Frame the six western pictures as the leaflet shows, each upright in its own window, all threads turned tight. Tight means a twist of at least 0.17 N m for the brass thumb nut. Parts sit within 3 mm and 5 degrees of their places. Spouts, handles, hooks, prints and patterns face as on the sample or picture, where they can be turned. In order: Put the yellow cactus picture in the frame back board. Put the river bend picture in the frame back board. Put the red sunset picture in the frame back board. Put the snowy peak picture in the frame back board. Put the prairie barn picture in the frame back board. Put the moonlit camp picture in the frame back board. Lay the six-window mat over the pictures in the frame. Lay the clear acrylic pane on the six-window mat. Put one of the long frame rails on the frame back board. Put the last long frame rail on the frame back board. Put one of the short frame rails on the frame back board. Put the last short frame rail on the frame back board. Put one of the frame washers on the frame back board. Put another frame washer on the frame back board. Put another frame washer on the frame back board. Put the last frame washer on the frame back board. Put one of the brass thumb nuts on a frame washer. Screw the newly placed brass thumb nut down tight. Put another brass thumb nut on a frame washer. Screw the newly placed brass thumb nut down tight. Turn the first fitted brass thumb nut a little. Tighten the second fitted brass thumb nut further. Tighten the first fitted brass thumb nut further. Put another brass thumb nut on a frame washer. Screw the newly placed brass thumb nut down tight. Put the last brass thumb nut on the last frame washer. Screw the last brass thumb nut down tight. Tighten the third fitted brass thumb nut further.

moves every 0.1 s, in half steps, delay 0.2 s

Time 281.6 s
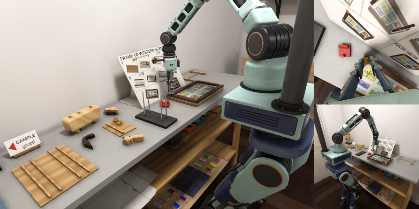C524 R516602528501600500476500597023e568472491

R500500500500432500500e526514517
R500500500500462500500
hold
hold
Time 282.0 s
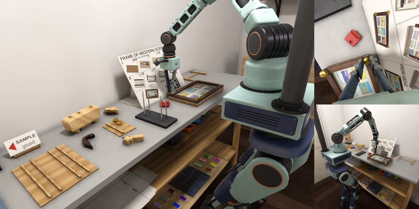C524 R516602528501600500426501567023e574476495

R500500502500500500510
hold
hold
hold
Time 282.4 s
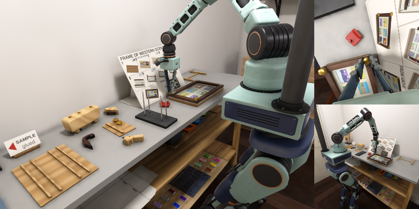C524 R516602528501600500424500565027e575476496

R500498498
R500488498
R502478498500502500500
R506474497500514500500
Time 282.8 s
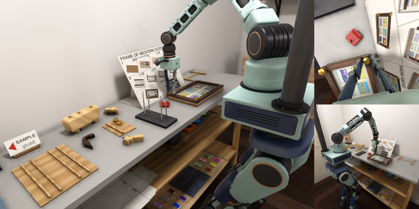C524 R516602528501600500424501565033e575476496

R509474494500528500503
R512484490500540500500
R515494485500552500500
R521496482500564500500
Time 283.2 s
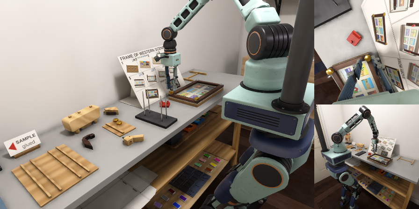C524 R518596526500600500438500579036e576471492

R524496477498576500500
R526494475498584500500
R528496476500588500500
R530496474500590500500
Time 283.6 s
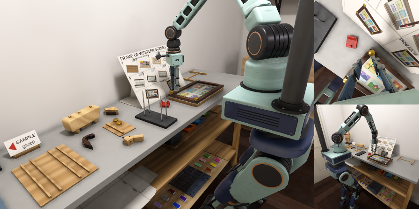C524 R522596522500600499481501598036e574466487

R530496474500592500500
R530496474500592498500
R530496474498592498500
R530498474498592500500
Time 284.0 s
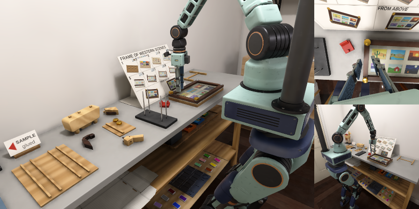C524 R528595517500600500548500588036e572459479

R530500474500592500500e494482471
R530502474500592498500
R530502474500592498500
R528502474500590500500
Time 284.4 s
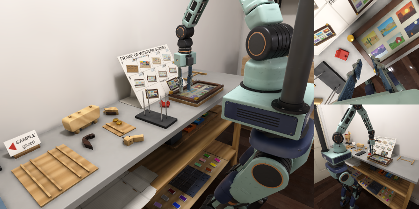C524 R535595511500600499593500536036e570454472

R530504474500592500500
R526506477500584500500
R526506477500578500500
R521504482500568500500
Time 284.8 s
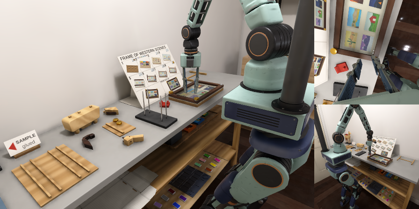C524 R542595504500600499592500461036e566451465

R519504484500560500500
R514506487498546498500
R510504490498534498500
R509502492500524500500
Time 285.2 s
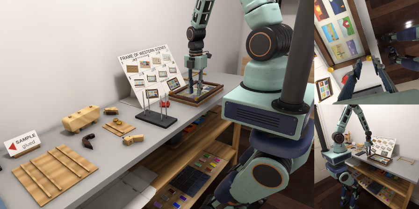C524 R546596501500600500568500427036e565450462

R505500495500514500500
R502500500500506500500
hold
hold
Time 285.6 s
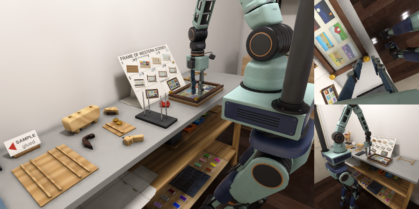C524 R547597500500600499556499417036e564450461

hold
R500512500
R500522498
R500526498
R500522500500496500463
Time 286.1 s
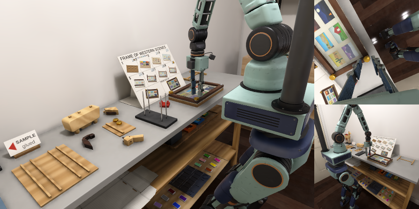C524 R547598500500600499556499417036e564450462

R500514500500474500500
R500504500500446500500
R500500500500418500500
R500500500500398500500e534498518
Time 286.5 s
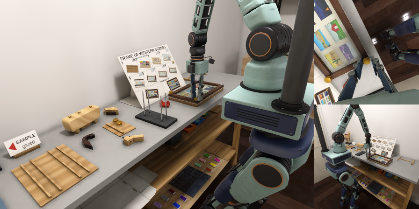C524 R547602500501600499562499422026e562453466

R500498500500392500500
R500498500500388500500
R500498500500390500500
R500498500500392500500
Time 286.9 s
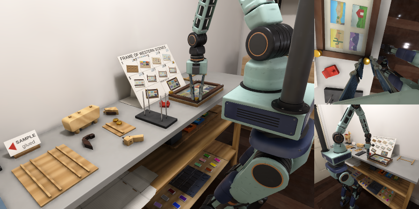C524 R547602500501600499600499492023e570453470

R500498500500394500500
R500500500500392500500
R500498500500390500500
R500498500500392500500
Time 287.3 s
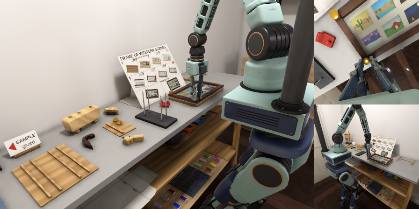C524 R547602500501600500580500560023e575453472

R500498500500392500500e541510523
R500498500500390500500
R500498500498390500500
R500498500498394500500
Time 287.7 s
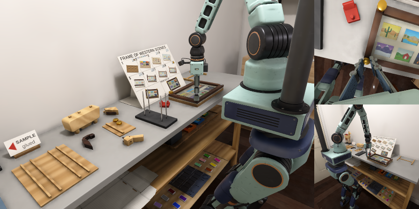C524 R547602500501600500510500599023e582455476

R500498500500410500500
R500498500500430500500
R500498502500462500500
hold
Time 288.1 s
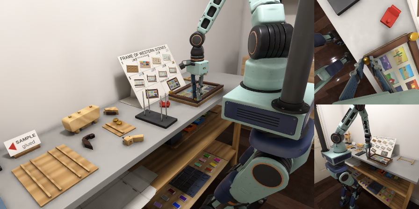C524 R547602500500600500437500578023e590458481

hold
R500500500500528500500
R500500500500560500500
R500500500500586500500
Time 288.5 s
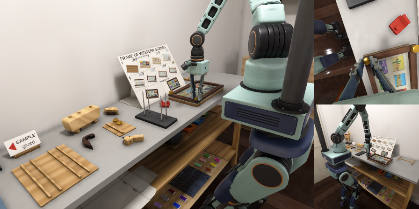C524 R547602500500600500426500568023e590458481

R500500500500602500500
R500500500500608500500
R500500500500612500500
R500500500500612500500e470492483
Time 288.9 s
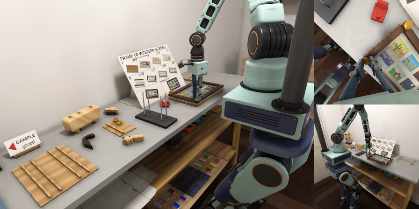C524 R547602500500600499474501597023e585456478

R500500500500610500500
R500500500500608500500
R500500500500610500500
R500500500500610500500
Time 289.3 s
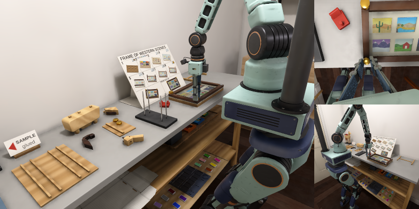C524 R547602500500600499555500583023e578454474

R500500500500608500500
R500500500500610500500
R500500500500610500500
R500500500500610500500
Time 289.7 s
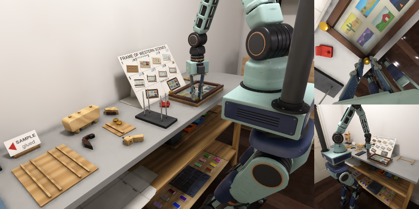C524 R547602500500600500599500516023e571453470

R500500500500610500500
R500500500500610500500e477500486
R500500500500606500500
R500500500500592500500
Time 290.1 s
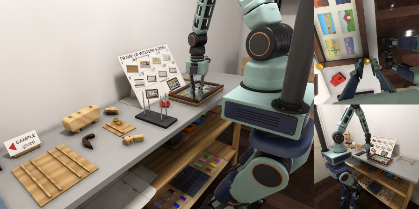C524 R547602500500600499577499437023e564453467

R500500500500566500510
R500500500500510500500
R500500500500454500500
R500500500500414500500
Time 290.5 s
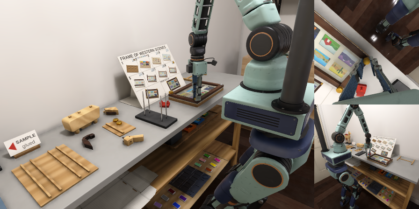C524 R547602500500600499520499402030e560453464

R500500500500392500500
R500500500500386500500
R500500502500382500500
R500500500500384500500
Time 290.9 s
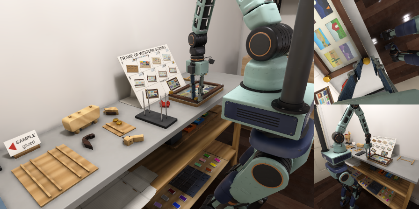C524 R547602499500600499569499428033e563453466

R500500500500384500500e538502519
R500500500500384500500
R500500500500382500500
R500500500500384500500
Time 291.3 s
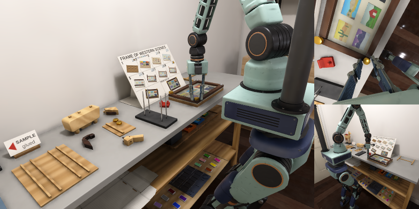C524 R547602500501600499598500519033e572453471

R502500500500386500500
R502500500500386500500
R500500500500384500500
R500500500500382500500
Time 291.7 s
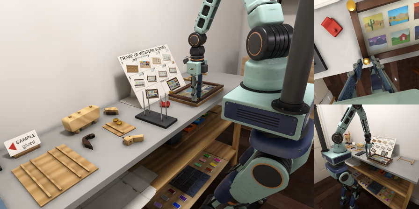C524 R547602500500600500557500582033e578454474

R500500500500384500500e543514524
R500500500500384498500
R500500500500384500500
R498500500500386500500
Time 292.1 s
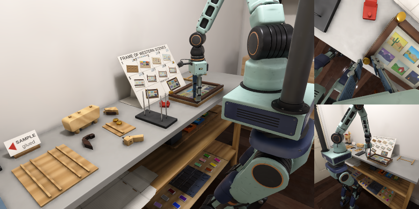C524 R547602500500600500472500596033e586456478

R500502500500384500500
R500502500500382500500
R500500500500384500500e545526524
R500500500500386500500
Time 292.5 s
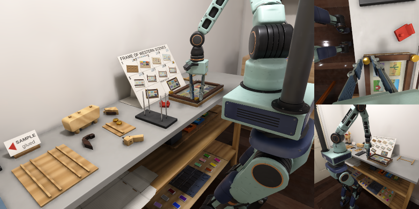C524 R547602500500600500408500539033e594460483

R500500500500388500500
R500500500500404500500
R500500500500430500466
R500500500500486500500
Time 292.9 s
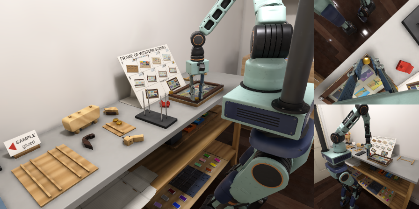C524 R547602500500600500411500454033e603466488

R500500500500544500500e491492494
R500500500500586500500
R500500500500608500500
R500500500500616500500
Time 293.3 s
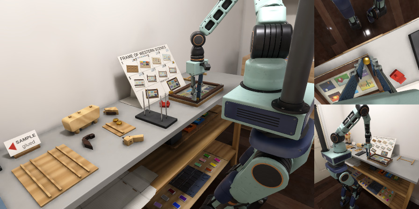C524 R547602500500600500414500450024e603466488

R500500500500616500500
R500500500500618500500e462480483
R500500500500616500500
R500500500500618500500
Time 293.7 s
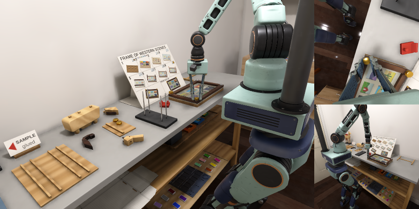C524 R547602500500600500403500524024e596461484

R500500500500616500500
R500500500500616498500
R498500500500616498500
R498500500500614500500
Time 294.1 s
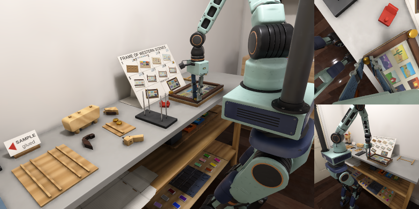C524 R547602500500600500457500590024e588457480

R500500500500616500500
R500500500500618500500
R500500500500616500500e470496483
R498500500500618500500
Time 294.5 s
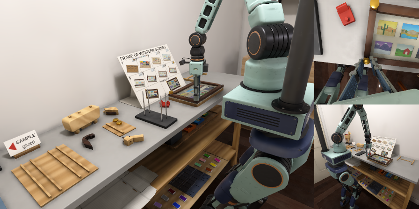C524 R547602500500600499543500590024e579454475

R500500502500614500500
R500500500500586500500
R500500500500500500500
hold
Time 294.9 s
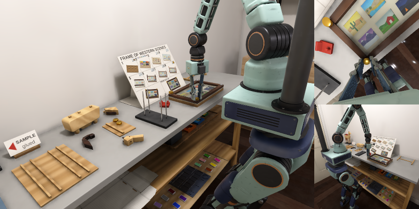C524 R547602500500600499597500526024e572453471

hold
hold
hold
R500500500500502500500
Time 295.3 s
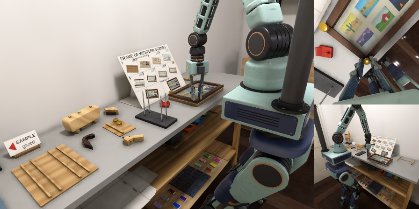C524 R547602500500600499597500525023e572453471

R500500500500522500500
R500500500500546500500
R500500500500564500500
R500500500500572500500
R500500500500568500500
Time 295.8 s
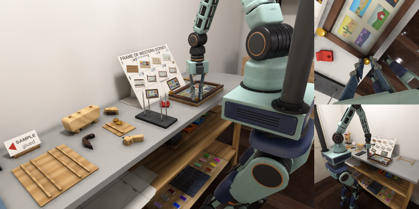C524 R547602500500600499600500509023e571453471

R500500500500556500510
R500500500500530500509
hold
hold
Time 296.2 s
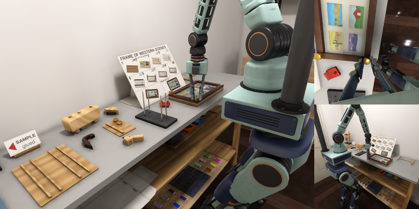C524 R547602500500600499592500461025e567453468

R500498500
R500488500
R500476500500498500500
R495472505500488500500
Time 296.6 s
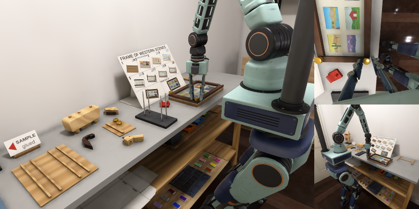C524 R547602500500600499590500457034e567453468

R488474510500474498503
R479484518500458498500
R474492521500444500500
R470496526500432500500
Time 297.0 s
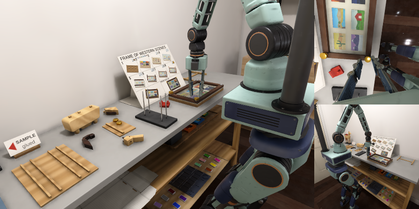C524 R546597501500600499594499466034e569450465

R465496529500422500500
R460494534500414500500e515518536
R458494537498408500500e518522539
R459496539498406502500
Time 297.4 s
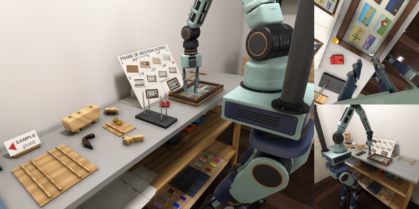C524 R539595506501600499599499516037e570452469

R458500537500408502500
R458500537502408502500
R458502535500408500500
R461504532500414500500
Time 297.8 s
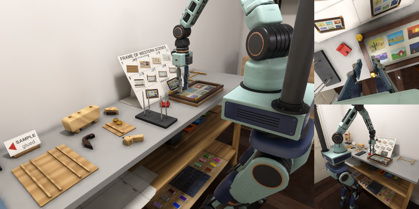C524 R530595515501600499565501576037e572458477

R463506531500418502500
R467506529500428502500
R472508524500440502500
R477508519500452502500
